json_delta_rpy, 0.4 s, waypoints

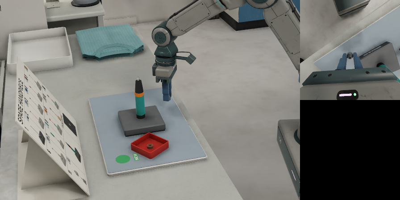R 544 -160 65, 0 1 -100, 24 97 1, 21. Base. Camera 529 1363 852, 4 -88 -47, -100 -2 -5

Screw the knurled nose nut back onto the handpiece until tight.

{"arm": {"position": {"x": 7.6, "y": 7.7, "z": 95.5}, "rotation": {"roll": 0.3, "pitch": 0.2, "yaw": 27.3}, "grip": 0.00}}
